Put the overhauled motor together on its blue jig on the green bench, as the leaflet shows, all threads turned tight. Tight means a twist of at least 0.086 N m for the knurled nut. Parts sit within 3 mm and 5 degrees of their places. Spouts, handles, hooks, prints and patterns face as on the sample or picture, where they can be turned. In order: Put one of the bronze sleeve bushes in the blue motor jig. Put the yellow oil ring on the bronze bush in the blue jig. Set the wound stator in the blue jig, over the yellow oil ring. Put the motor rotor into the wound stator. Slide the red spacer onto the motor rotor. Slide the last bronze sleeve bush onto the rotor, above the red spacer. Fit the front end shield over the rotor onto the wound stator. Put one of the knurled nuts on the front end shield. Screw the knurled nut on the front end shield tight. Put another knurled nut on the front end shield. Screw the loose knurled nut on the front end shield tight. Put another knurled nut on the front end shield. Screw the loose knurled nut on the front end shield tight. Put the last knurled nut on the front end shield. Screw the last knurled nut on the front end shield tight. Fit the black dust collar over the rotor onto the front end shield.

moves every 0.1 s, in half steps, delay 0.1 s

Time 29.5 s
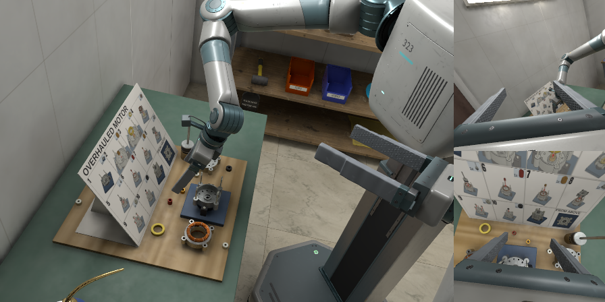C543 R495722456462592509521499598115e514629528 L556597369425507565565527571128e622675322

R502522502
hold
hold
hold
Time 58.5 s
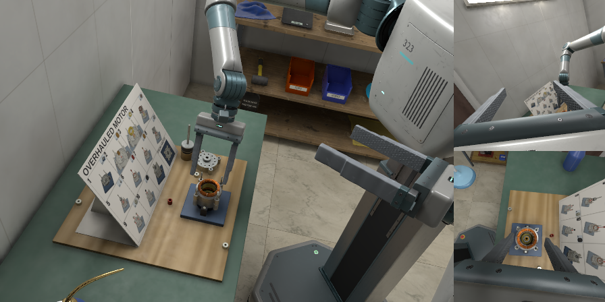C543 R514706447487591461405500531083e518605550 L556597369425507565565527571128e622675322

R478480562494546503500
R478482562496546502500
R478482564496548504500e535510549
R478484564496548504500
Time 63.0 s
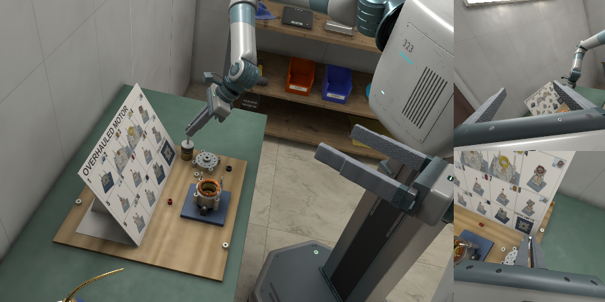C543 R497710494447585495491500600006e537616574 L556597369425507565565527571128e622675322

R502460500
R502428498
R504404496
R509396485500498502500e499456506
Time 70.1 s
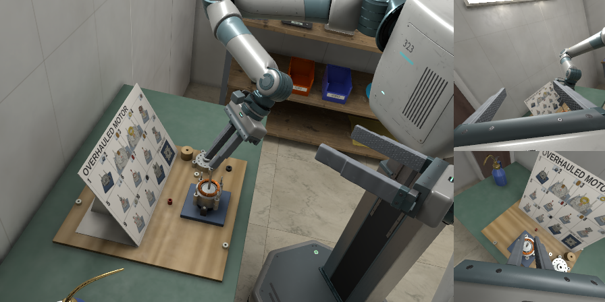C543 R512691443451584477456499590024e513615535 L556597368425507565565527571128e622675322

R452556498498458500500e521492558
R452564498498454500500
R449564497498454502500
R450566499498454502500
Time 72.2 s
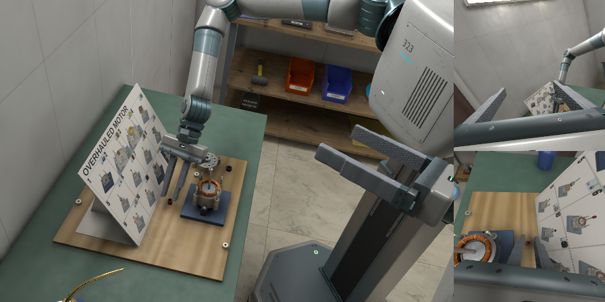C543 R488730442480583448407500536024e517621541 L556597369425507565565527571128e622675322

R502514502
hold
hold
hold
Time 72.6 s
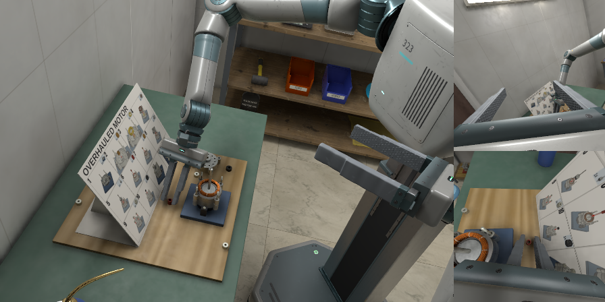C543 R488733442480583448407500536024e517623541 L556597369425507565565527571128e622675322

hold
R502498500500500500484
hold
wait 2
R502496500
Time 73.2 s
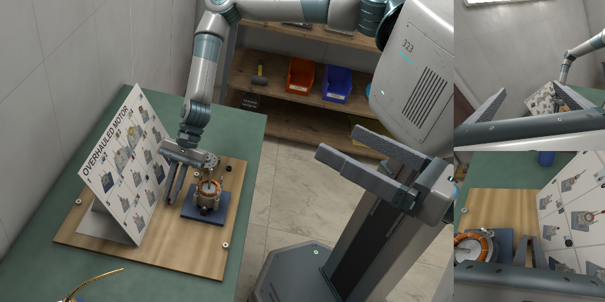C543 R488733442480583448407500536012e517623541 L556597369425507565565527571128e622675322

R504480500e494482497
R506460501e494472503
R516430501500502500500e498456518
R528408501e503448530
R544390500500504500500e508446539
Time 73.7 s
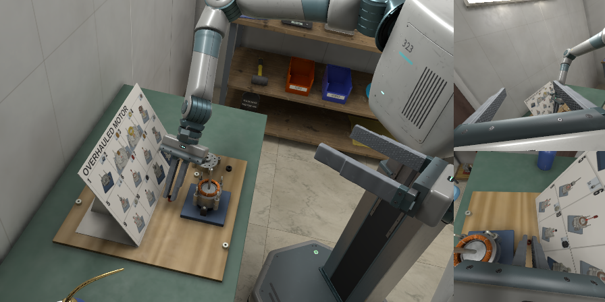C543 R489726442479583448407500537012e517617544 L556597369425507565565527571128e622675322

R560384500500506500500e512452541
R572386501500508500500e514458539
R578390501500508500500e513462535
R580394501500508500500e511464527
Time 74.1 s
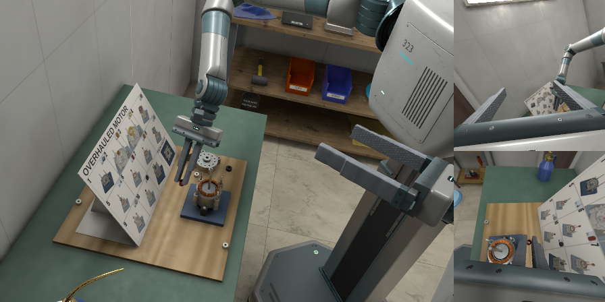C543 R499707442477583449409499540012e519609552 L556597369425507565565527571128e622675322

R580402501500508498500
R570418502500508498500
R560442500500506498500
R540474500500504500500
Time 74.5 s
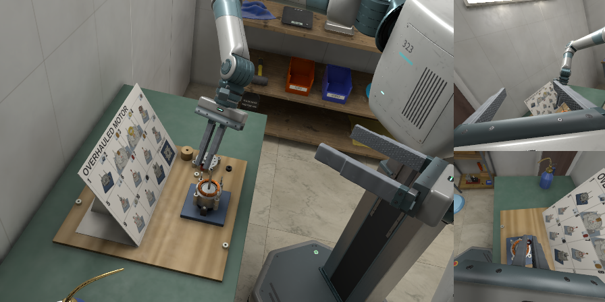C543 R512691442475583450411500545012e521605555 L556597369425507565565527571128e622675322

R522500500
R508510501
R504506500
hold
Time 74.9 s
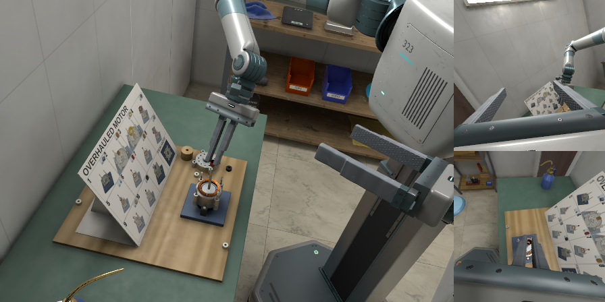C543 R515690442474583451411500546012e521607555 L556597369425507565565527571128e622675322

hold
hold
R502502500
R502506498
R502510498
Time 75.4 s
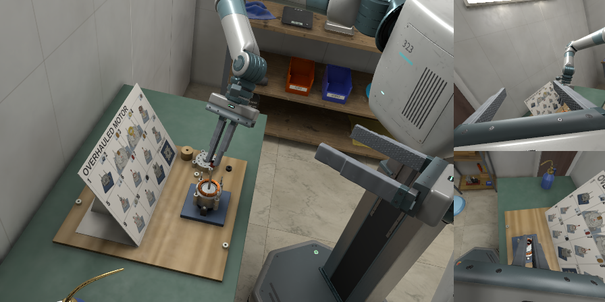C543 R515690442474583451411500546012e521607555 L556597369425507565565527571128e622675322

R502510500
R500510500
R500510500
R502510500
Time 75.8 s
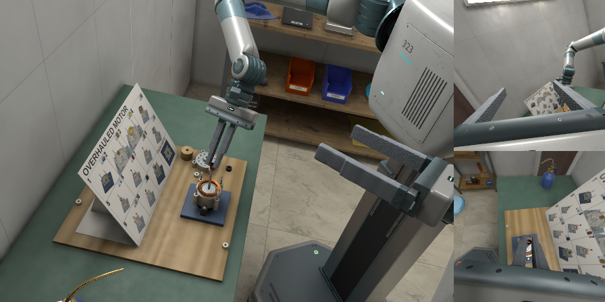C543 R515692442474583451411500546012e521608554 L556597369425507565565527571128e622675322

R502510500e497504492
R502510502e497500494
R502510502
hold
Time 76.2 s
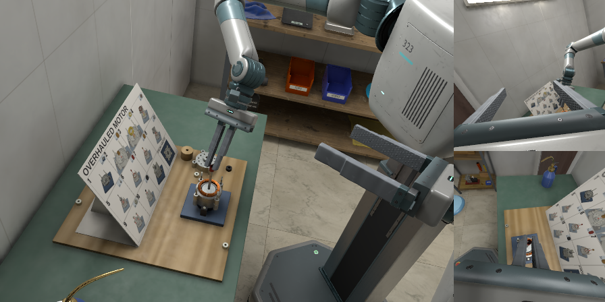C543 R515694442474583451411500546012e521609554 L556597369425507565565527571128e622675322

hold
hold
hold
R502512500
R502526500
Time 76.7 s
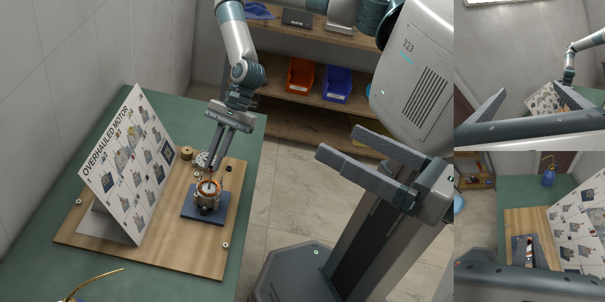C543 R515695442474583451411500546012e521610554 L556597369425507565565527571128e622675322

R502542500
R502548500
R502554502e501534492
R502554502e501534490
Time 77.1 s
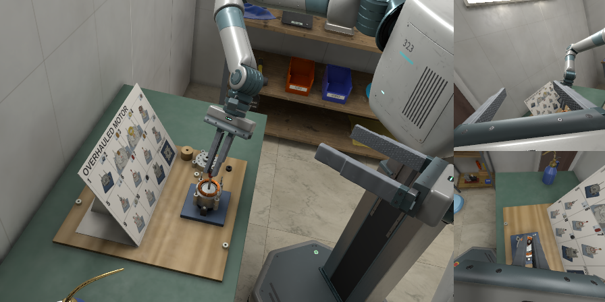C543 R515702442474583451411500546012e521615553 L556597369425507565565527571128e622675322

R502552502e501532490
R504546500e501530490
R502536500
R502524500
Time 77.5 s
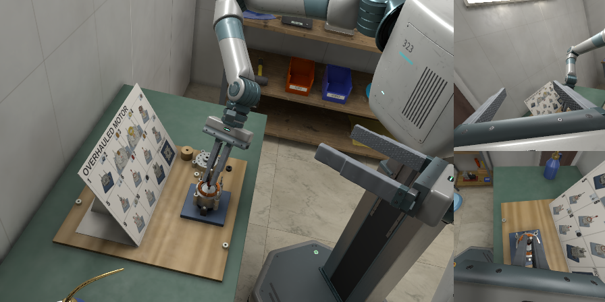C543 R515711442474583451411500546012e521620552 L556597369425507565565527571128e622675322

hold
hold
hold
R502500500500500500510
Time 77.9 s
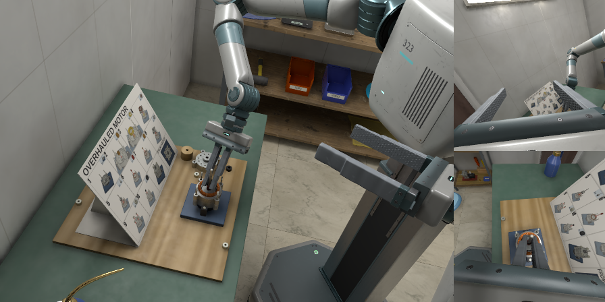C543 R515713442474583451411500546012e522621551 L556597369425507565565527571128e622675322

R502500500500500500509
hold
hold
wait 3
R502498502
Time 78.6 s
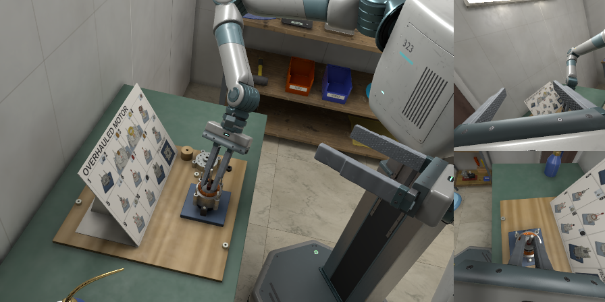C543 R515714442474583451411500546021e522622551 L556597369425507565565527571128e622675322

R505488506
R509472511
R512446523
R517418537e514444543
R509410557500506500500e526432564
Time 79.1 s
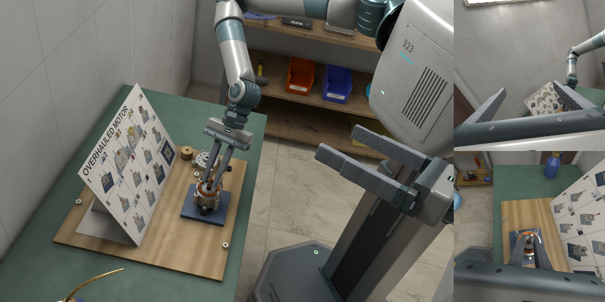C543 R516708444474583451411500546021e523617556 L556597369425507565565527571128e622675322

R491422579500514500500e541436577
R463452600502522498500
R442480614502528498500
R427500621502532498500
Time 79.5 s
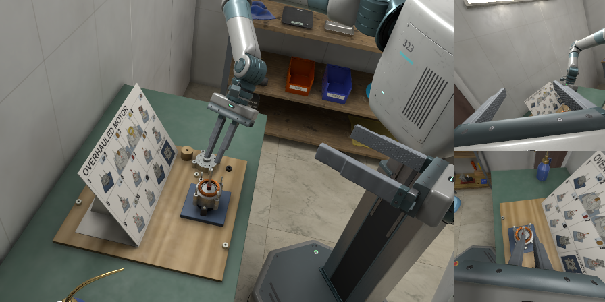C543 R513696458470583453416500553021e532608570 L556597369425507565565527571128e622675322

R423510624502534500500e565482570
R419512624502536500500e560480563
R421510624502536500500e555484551
R421512624502536500500e553488547
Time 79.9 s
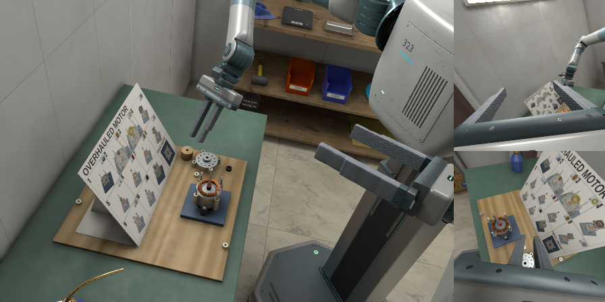C543 R500698479462584461428500569021e543605582 L556597369425507565565527571128e622675322

R421512624502534500500e546490538
R419514620500530500500
R414514614500524502500
R407518607498516502500
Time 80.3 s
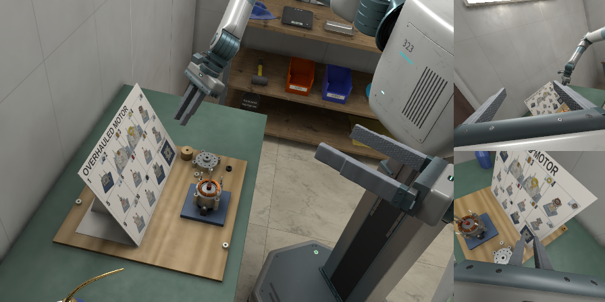C543 R486700499456584469442500582021e551604588 L556597369425507565565527571128e622675322

R401520600498506504500
R403522581497498506500
R415522558497490506500e474494482
R429522539497484506500e461486473
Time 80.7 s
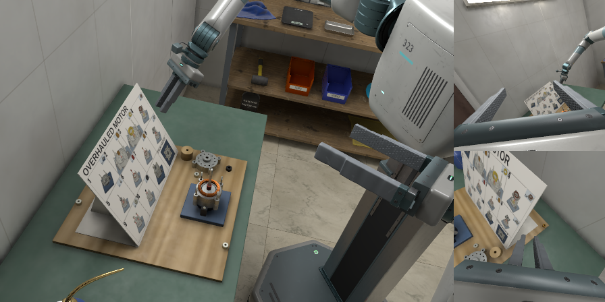C543 R469705515454583468445501583021e551603588 L556597369425507565565527571128e622675322

R434518528497482508500e459492470
R439522518497480508500e459508468
R443526509497482508500e465528469
R446532501497482506500e469548469
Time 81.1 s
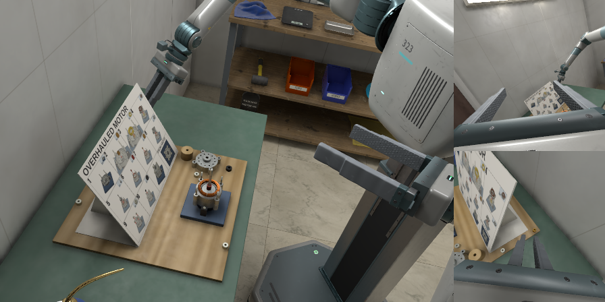C543 R458709520455580461436501577021e544604583 L556597369425507565565527571128e622675322

R447534497497482506500e475564470
R448546483497478506500
R445562465495476507500
R454566454495478507500
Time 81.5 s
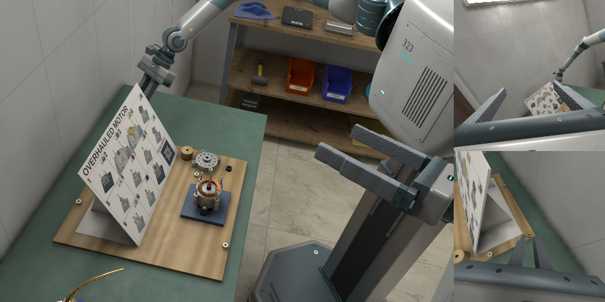C543 R448716519457578455428500569021e540616577 L556597369425507565565527571128e622675322

R466558457495484507500
R483536469
R495516484
hold
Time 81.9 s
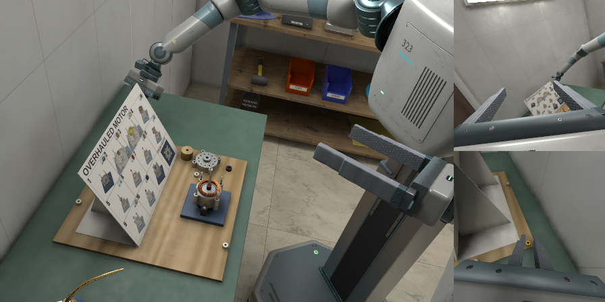C543 R442726512460576449422500562021e537627570 L556597369425507565565527571128e622675322

hold
hold
hold
hold
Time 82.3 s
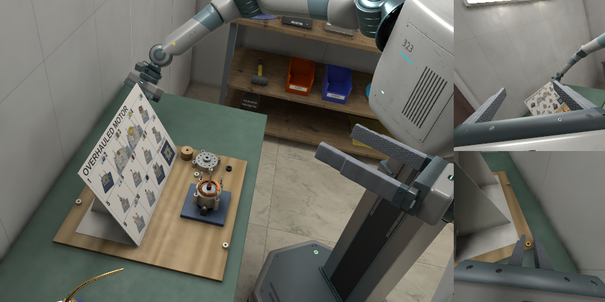C543 R442726512459575449422500562021e536627570 L556597369425507565565527571128e622675322

hold
R502494498
hold
hold
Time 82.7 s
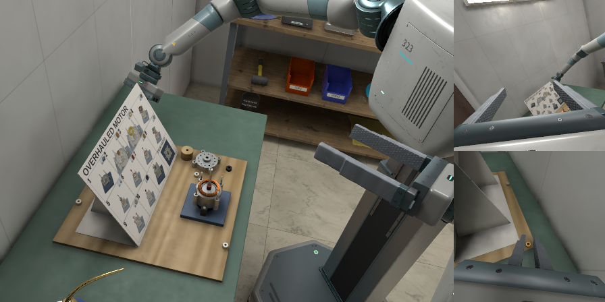C543 R442726512459575449422500562021e536627570 L556597369425507565565527571128e622675322

hold
R502500500500500500504
R502508500
R502520498
R502530496
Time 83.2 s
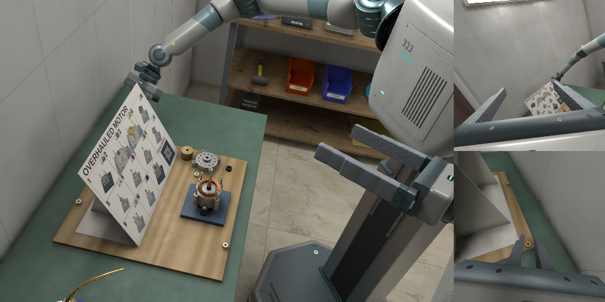C543 R442727512459575449422500562025e536628569 L556597369425507565565527571128e622675322

R502536498
R502532498
R502524498
R502512500
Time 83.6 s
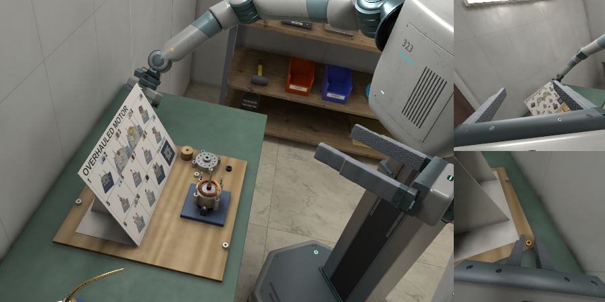C543 R442733512459575449422500562025e536633566 L556597369425507565565527571128e622675322

hold
R502500500
hold
hold
hold
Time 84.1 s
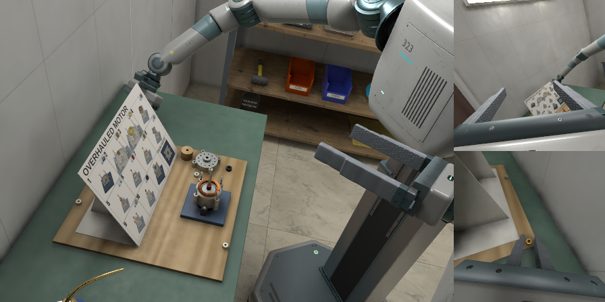C543 R441734512459575449422500562025e536634566 L556597369425507565565527571128e622675322

R502496498500500500475
hold
hold
hold
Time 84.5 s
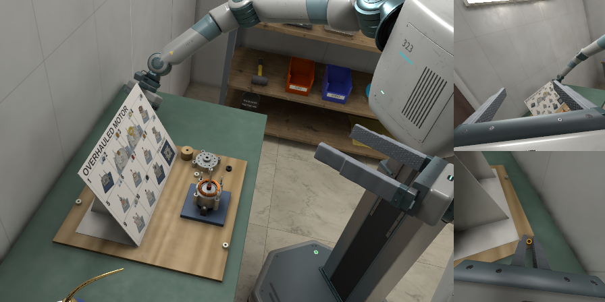C543 R441734512459575449422500562014e536634566 L556597369425507565565527571128e622675322

R504488500
R504470502
R511448513504504498500
R523428534511512491500
R539416551515518487500e511396551
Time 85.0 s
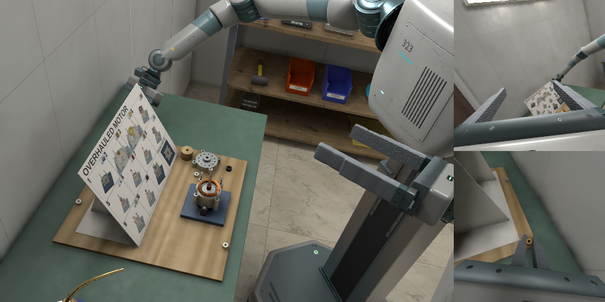C543 R443728514459577451423500564014e536626570 L556597369425507565565527571128e622675322

R553416555518524482500e517394551
R565422552518526480500
R578428535516526480500
R590432516514524481500
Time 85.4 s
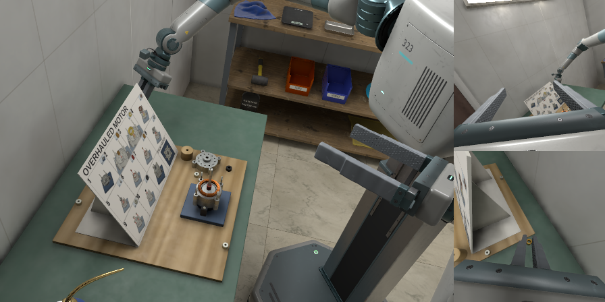C543 R452714522461585465433500574014e541609579 L556597369425507565565527571128e622675322

R602438491512522483500
R608440468511520487500
R609448444507516491500
R603452420
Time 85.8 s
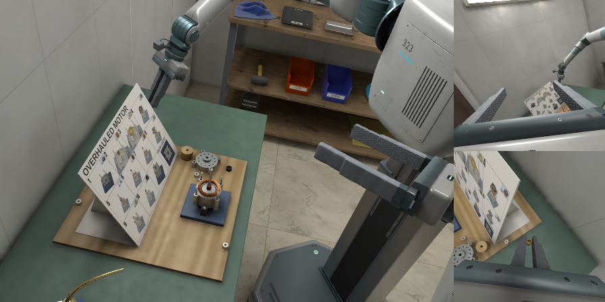C543 R469704519465590475443500582014e548602586 L556597369425507565565527571128e622675322

R595460403500500500500
R586466390496494504500e485496489
R579470380493490507500
R573472375491486509500
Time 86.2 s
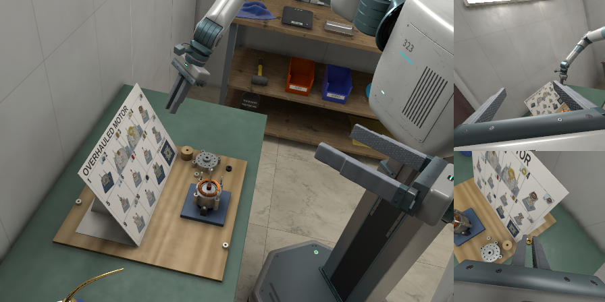C543 R484698502463589474442499581014e548602586 L556597369425507565565527571128e622675322

R571474373491484511500
R568476371489484511500
R568478371489484511500e447522451
R566478371489484511500e443526443
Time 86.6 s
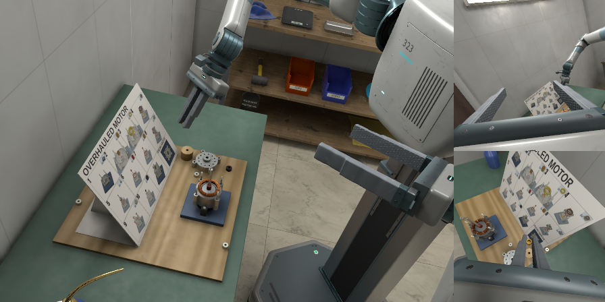C543 R496694480460585466435500576014e541605580 L556597369425507565565527571128e622675322

R566478371489482513500e440530435
R566478371487482513500e439534427
R567480373487484511500e439538421
R565484380487484509500e442540417
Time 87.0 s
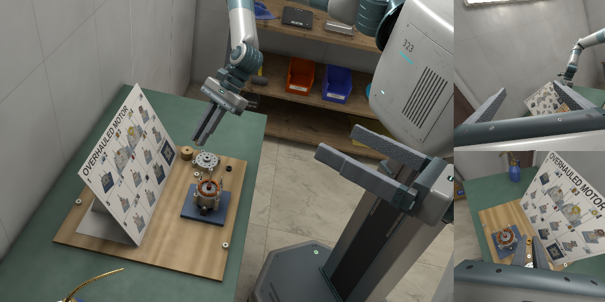C543 R507691458458580457427500569014e530610568 L556597369425507565565527571128e622675322

R557492398491486507500
R541500424493490507500
R528504453494494505500
R514504477
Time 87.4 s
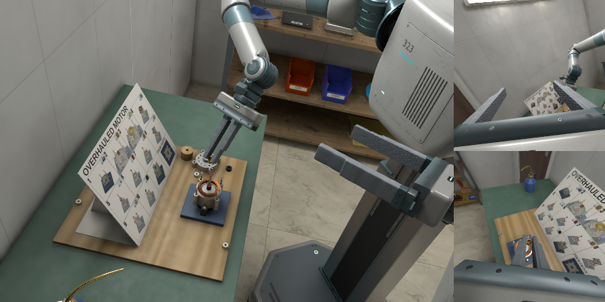C543 R515691444458576450423500564014e524617557 L556597368425507565565527571128e622675322

hold
hold
R502498502
hold
hold
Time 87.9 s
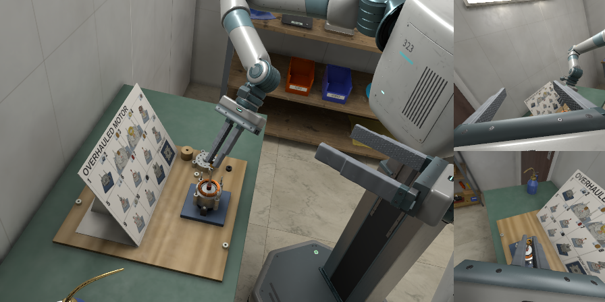C543 R515691443458576449423500564014e524618556 L556597369425507565565527571128e622675322

hold
R502500502
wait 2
R502502502
R502506502
R502508502
R502510502
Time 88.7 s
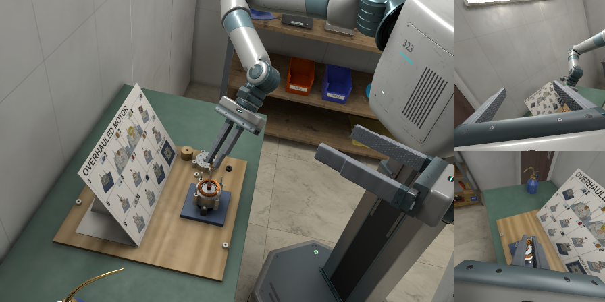C543 R515692443458576449423500564014e524619556 L556597369425507565565527571128e622675322

R502510500
R502510500
R502510500
R502510500
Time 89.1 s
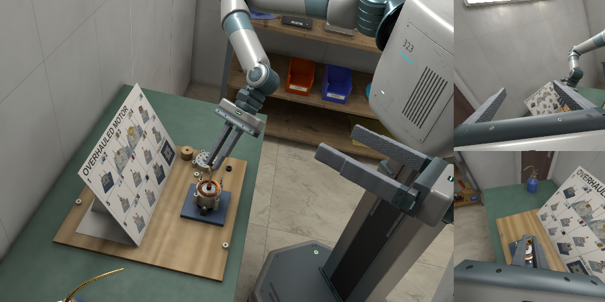C543 R515694443458576449423500564014e524620556 L556597369425507565565527571128e622675322

R502510500
R502510500
R502508500e495498494
Re495496494
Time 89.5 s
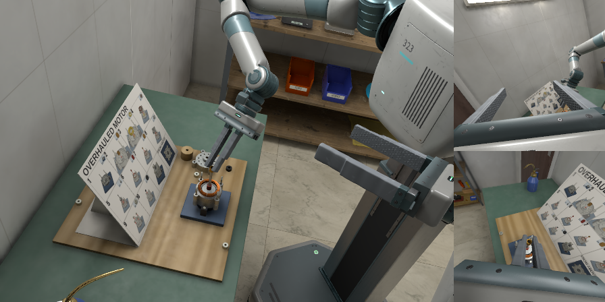C543 R515696443458576449423500564014e524621556 L556597369425507565565527571128e622675322

hold
hold
hold
R502512502e508522503
R502528502e523552510
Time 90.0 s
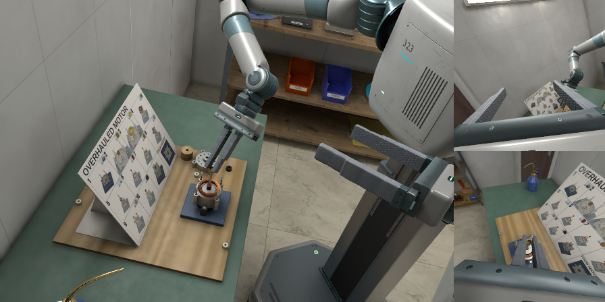C543 R515697443458576449423500564014e524621556 L556597369425507565565527571128e622675322

R502544502e542586518
R502550502e558606523
R502552502e566610522
R502548502e568602518
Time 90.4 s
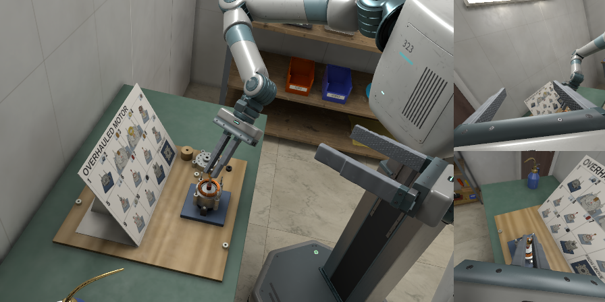C543 R515704443459576450423500563014e532637559 L556597369425507565565527571128e622675322

R502538502e555578511
R502526502e539552506
R502514502e522530502
hold
